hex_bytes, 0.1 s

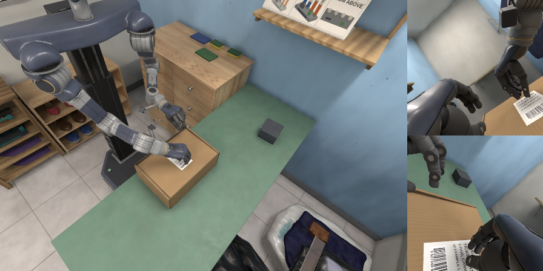R -31 851 507, 21 98 5, 95 -21 21, 8, tips 13 32 126, 21 55 125, 4 56 125, -12 57 122, -28 59 109. L -49 804 651, 55 67 -50, -49 74 45, 22, tips 15 -28 124, 24 -65 125, 6 -65 125, -10 -40 66, -22 -39 59. Base. Camera 1769, 7 79 60, 100 -8 0

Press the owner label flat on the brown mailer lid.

8227DA83A800800800F508008008008008008008008008008008008008008008006F67A88087C68017F1C44800800800800800800800800800800800800800800800800800800
